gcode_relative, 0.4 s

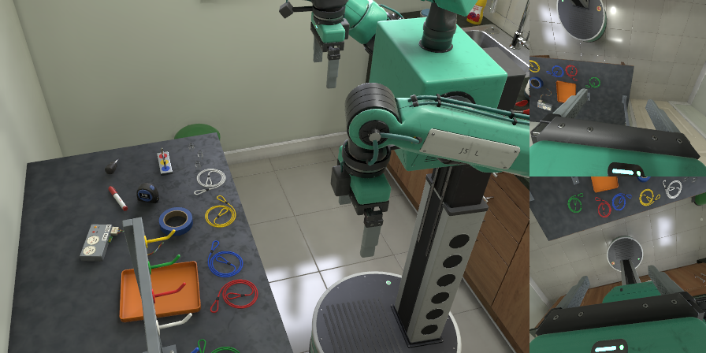R 345 55 696, 0 0 -100, 0 -100 0, 110. L 416 527 684, 0 0 -100, 0 100 0, 110. Base. Camera 664 1107 1309, -13 -75 -65, -98 17 -1

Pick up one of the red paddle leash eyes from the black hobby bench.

T1 G91 G1 X-0.2 Y0.6 Z0.1
T2 G91 G1 X-0.2 Y0.6 Z-0.1
M100 (base) 90.7 65.2 2.1
